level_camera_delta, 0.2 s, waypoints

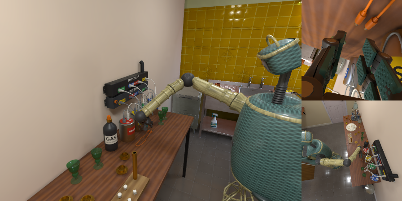R -8 696 1248, 29 67 68, -94 8 33, 30. Base. Camera 804, 0 35 94, 100 -1 0

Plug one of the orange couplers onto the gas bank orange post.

R498525503504510507500 B500500500
